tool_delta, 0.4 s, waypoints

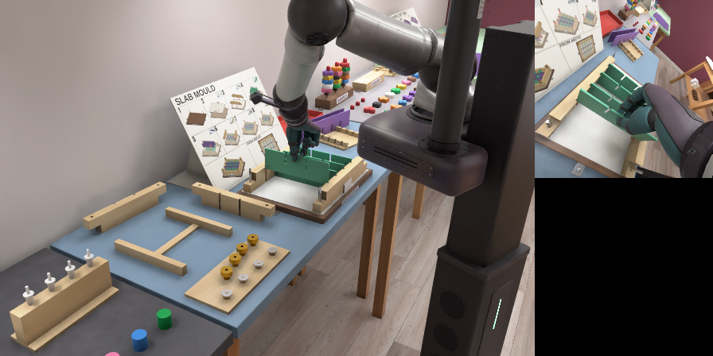R 81 548 1273, -6 100 2, 47 1 88, 0, tips 15 38 125, 21 53 125, 4 53 123, -9 40 66, -22 39 60. Base. Camera 1524, 0 44 90, 100 -1 0

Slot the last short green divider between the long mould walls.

R499500519t501510497i500495498m501496498r500500500l500500500 B500500500
